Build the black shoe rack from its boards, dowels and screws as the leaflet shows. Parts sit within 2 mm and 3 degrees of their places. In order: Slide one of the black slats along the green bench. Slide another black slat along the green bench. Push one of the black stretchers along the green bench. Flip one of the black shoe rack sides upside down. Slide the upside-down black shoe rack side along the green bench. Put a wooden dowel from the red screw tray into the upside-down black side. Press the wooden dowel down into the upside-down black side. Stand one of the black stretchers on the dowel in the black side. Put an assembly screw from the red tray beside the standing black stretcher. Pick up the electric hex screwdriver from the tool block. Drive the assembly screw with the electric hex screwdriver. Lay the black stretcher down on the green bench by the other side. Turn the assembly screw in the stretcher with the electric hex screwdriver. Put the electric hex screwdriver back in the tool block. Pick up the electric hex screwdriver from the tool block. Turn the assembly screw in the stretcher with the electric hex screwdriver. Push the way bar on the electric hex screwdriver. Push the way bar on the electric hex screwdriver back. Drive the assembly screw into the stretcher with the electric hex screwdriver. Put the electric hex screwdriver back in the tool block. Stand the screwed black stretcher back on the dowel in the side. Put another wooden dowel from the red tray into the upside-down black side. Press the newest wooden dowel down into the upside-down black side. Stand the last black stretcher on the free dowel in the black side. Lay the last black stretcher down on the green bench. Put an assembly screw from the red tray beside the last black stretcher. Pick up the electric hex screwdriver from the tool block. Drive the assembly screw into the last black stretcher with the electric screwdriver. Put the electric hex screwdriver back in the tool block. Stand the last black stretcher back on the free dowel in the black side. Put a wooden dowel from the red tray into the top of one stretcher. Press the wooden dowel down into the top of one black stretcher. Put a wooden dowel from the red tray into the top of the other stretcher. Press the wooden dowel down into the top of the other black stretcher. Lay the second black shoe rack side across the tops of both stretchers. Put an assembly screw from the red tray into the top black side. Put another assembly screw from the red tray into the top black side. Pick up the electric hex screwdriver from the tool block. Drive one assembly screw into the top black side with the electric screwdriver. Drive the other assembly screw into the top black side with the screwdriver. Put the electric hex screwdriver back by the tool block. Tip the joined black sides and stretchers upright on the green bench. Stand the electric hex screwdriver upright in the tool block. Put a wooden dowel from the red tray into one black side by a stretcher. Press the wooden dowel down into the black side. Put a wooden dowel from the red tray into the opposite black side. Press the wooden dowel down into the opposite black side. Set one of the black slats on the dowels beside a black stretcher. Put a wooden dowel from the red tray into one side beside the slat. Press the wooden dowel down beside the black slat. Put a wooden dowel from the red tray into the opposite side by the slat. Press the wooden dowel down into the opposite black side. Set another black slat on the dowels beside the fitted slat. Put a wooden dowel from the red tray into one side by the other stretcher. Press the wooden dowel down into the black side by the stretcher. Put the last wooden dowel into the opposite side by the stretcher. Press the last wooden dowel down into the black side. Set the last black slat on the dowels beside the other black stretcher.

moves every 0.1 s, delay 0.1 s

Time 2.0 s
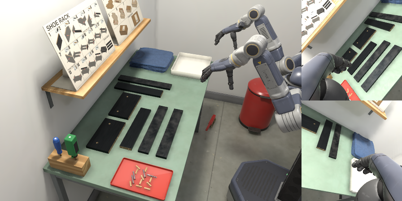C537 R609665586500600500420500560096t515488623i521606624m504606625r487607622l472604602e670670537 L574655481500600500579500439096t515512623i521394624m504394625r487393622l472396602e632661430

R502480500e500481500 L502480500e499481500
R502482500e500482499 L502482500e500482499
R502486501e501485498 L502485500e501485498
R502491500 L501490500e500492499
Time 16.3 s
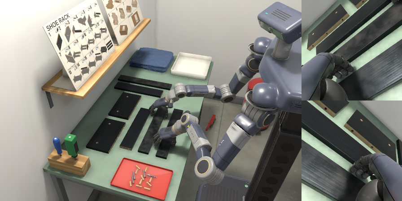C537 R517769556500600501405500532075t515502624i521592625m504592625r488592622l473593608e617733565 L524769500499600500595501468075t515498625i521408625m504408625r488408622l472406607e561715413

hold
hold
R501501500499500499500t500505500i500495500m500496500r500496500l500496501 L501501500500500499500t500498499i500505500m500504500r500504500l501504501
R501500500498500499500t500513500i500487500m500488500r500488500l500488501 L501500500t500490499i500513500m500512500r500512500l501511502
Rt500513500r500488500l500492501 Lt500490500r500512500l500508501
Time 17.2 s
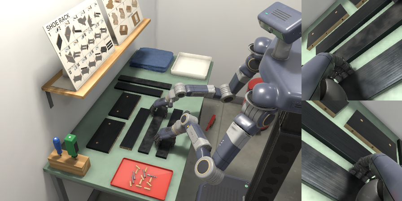C537 R516769556500600499405500532058t515509624i521582626m504582625r488583622l473584609e617733565 L524769500500600500595500468058t515492624i521419625m504419625r488418622l473417609e561715413

Rt502536493i500482497m500494499r500496499 Lt503461492i499519497m500507499r500505499
Rt503537491i499481497m500491498r500495499 Lt503464492i499519497m500509499
Rt503537491i499479496m500489498l500498500 Lt503464491i499522496m500511498l500503500
R502501501 L502500501
R508501510 L508500509t502464491
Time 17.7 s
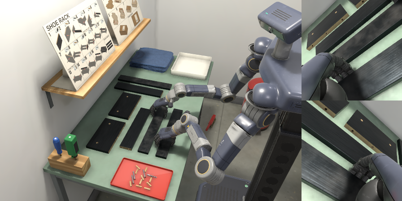C537 R517769556500600499405500532054t515513625i521581625m504582625r487582621l473579609e617733565 L524769500500600500595500467054t515488624i521419625m504419625r487419622l473422609e561715413

R515501520t502534492i500480497 L515500520t502467492i500521496
R523501532t501530493i500482497m501490498 L523500532t501471494i500518497m501509498e493509530
R529501541t500527495i500484498m501491499 L529500541t500475496i500515498m501508499r501504500e492510540
R532501546t499525495i499485498m500492499r500496500 L532500545t500479497i500513499m501506499e494510546
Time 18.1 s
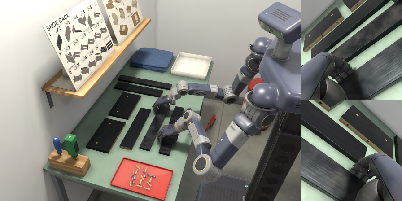C537 R522769564500600499405500532054t516513625i521581625m504582625r487582621l473578609e624735564 L529769508500600500595500468054t516488624i520419625m504419625r487419621l473424609e559718420

R533501548t499524496m500493499 L532500546t499481498i500512499e495507549
R531501549t499523496 L530500547t499481498r500503500e496503551
R529501549t499525496i500485498 L528500548t500476496i500514498m500507499r500504500e498499553
R526500551t499527495i500484498m500492499r501496500 L525500549t501466493i500519497m500509499r500505499e499495554
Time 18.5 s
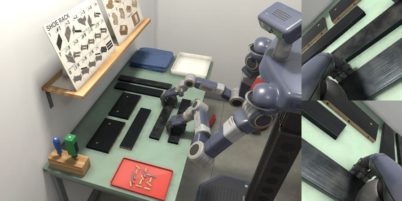C537 R535769584500600499405500532054t516512625i521581625m504582625r487581622l473578609e634738560 L542769528500600500595500468055t515489625i521420625m504419625r488419622l473424609e557721441

R523500553t500532493i500481497m500491499 L522500551t502463491i500521496m500510498e501492555
R521501553t500535492i500480497m500490499r501495500 L520500552t502462491i500521496m500511498r500506499l500501500e505488555
R520501553m501490498 L519500552e509485554
R520501553t500534492 L519500552t502465492m500510498r500505499e514484553
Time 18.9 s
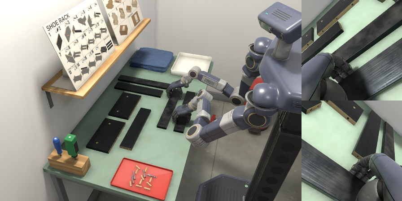C537 R545769606500600499405500532054t515512625i521581625m504582625r488582622l473578609e636737564 L552769550500600500595500468054t515489624i521420625m504420625r487420622l473424609e558717465

R519501552 L519500551t501468493i500518497m501509498e519483552
R517500547t500532493i499482497m500491498 L517500547t501473495i500515498m501508499r501504500e521482546
R515500541 L514500540t500477496i500513498m501506499r501503500
R511500530t501529494i499484498m500492499r500496499 L511500528t500479497i500512499
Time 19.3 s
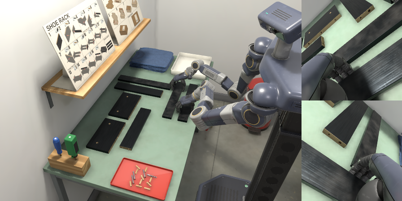C537 R553769628500600499405500532054t515512625i522581625m505581625r488582622l473578609e635733573 L560769572500600500595500468054t515489624i521420625m504420625r487420621l473425609e565709487

R507500518t500528495 L508500517t500480497m500505499
R504500508t500527495i499485498 L503500507t500477497i500513499m500506499
Rt500526495 L501500501t500473496i500516498m500508499
Rm500493499 L500500499500500499500t501468494i500518497m500509498r500504499
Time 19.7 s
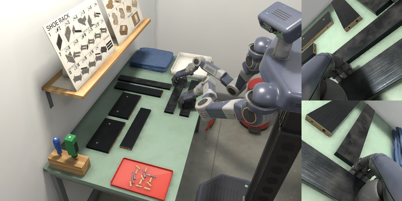C537 R556769637500600499405500532054t515512625i521581625m504582625r488582621l473578609e635731578 L563769581500600500595500468055t515489624i521420625m504419625r488419622l473425609e572705496

Lt501467493i500519497r500505499
Rt501530494i499483498m500492499r500496500
Rt501524496i500487498m500493499r500497500 L500500499500500500500t501475496i500514498m500507499r500503500
Rt500508500i500496500m500498500r500499500 Lt500492500i500505500m500502500r500501500
Rt500499500i500501500m500501500r500501500l500501500 Lt500501500i500499500m500499500r500499500l500499500
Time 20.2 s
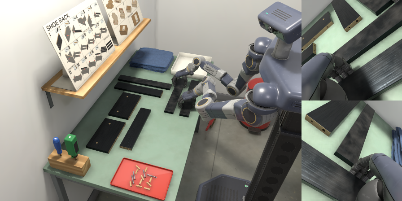C537 R556769638500600499405500532054t515512625i521581625m504582625r488582622l473578609e635731578 L563769582500600500595500468055t514489624i521420625m504420625r488419622l473425609e572705496

Rt500498500i500502500m500502500r500502500l500503500 Lt500502500i500498500m500498500r500498500l500497500
Rt500497500i500504500m500504500r500504500l500504500 Lt500502500i500496500m500496500r500496500l500496500
Rt500496500i500504500m500505500r500505500l500505500 Lt500503500i500495500m500495500r500495500l500495500
Rt500491499i500511499m500512500r500509500l500513498 Lt500509500i500488500m500488500r500490500l500485499
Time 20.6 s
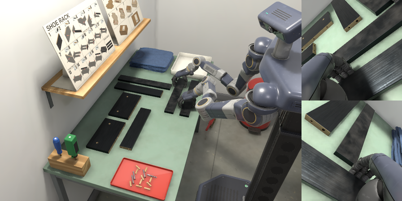C537 R556769638500600499405500532060t515508625i521584626m504584625r488585622l473581609e635731578 L563769582500600500595500468060t515493625i521418625m504417625r487416622l472421609e572705496

Rt500493499i499512499m500512500r500506500 Lt500507500i500488500m500488500r500492500l500488499
Rt500496500m500511500r500504500 Lt500504500i500490499m501489500
Ri500501500m500508500 Lt501500500i500499500l500497499
R500500499i500498501l500501500 Li500502500
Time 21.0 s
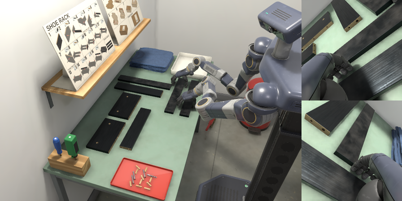C537 R556769638500600499405500532079t515501624i521595625m504596625r488592622l473593608e635731578 L563769582500600500595500468080t514500625i521405625m504405625r487408622l472409608e572705496

Ri500497501m499502501 Lt500499500i500503500
Rm499500501 Lm499500500
Ri500499500m499499501 Lm499501500
Rm500498501 Lm499502500
L501500499m500503500
Rm500497500
Lm500503501
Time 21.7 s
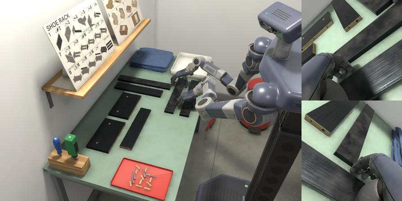C537 R556768638500600499405500532078t515501624i521592626m504597626r488592622l472594608e635731578 L563769582500600500595500468078t515499625i521408625m504405625r487408622l472406608e572705496

Rm500496500 Lm500503501
Lm500504501
Rm500496500
Lm500504500
Rm500496500
R501496499 L501496498
R501490499 L500490498
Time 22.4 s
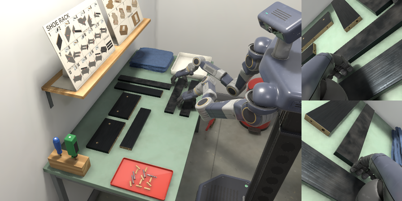C537 R556769638500600499405500532076t515501624i521592626m504593625r488592622l472594608e635731578 L563768582500600500595500468076t515499625i521408625m504408625r487408622l472406608e572705496

R500479499 L500480499
R500472498 L501472500m500499500
R500474498 L500474499
R501482499m500501500e501495509 L500482498
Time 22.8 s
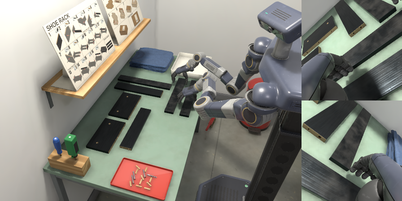C537 R556760638500600499405501532075t515501624i521592626m504591625r488592622l472594608e635730580 L563759582500600500595500468075t515499625i521408625m504409625r487408622l472406608e570704496

R501490499 L500491499m500499500
hold
R500499499
hold
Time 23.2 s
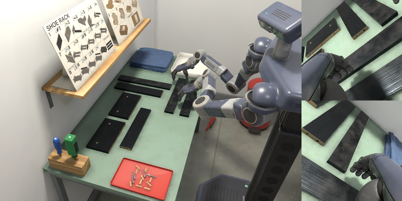C537 R556756638500600499405501532076t515501624i521592626m504592625r488592622l472594608e635729582 L563756582501600500595499468076t515499625i521408625m504408625r487408622l472406608e569703496

hold
hold
R500499498 L501499498
R500499497 L501499497
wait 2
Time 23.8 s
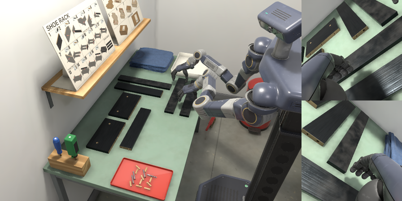C537 R556756637500600499405501532076t515501624i521592626m504592625r488592622l472594608e635729582 L563756581501600500595499468076t515499625i521408625m504408625r487408622l472406608e568703496

hold
B501501500
B507505500
B519514499
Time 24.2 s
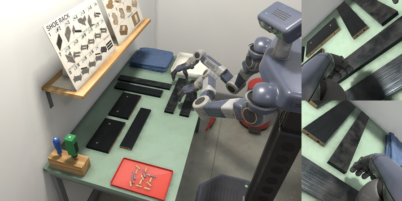C537 R556756637500600499405501532076t515501624i521592626m504592625r488592622l472594608e635729582 L563756581500600500595500468076t515499625i521408625m504408625r487408622l472406608e568703495

B531523498
L495501497 B540528498
B543530498
B540529498
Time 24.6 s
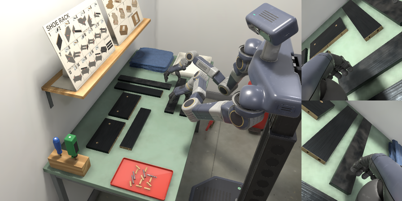C537 R539756632500600499405501533076t515501624i521592626m504592625r488592622l472594608e621729577 L546756576500600500595500467076t515499625i521408625m504408625r487408622l472406608e554703491

B532524498
B521515499
hold
hold
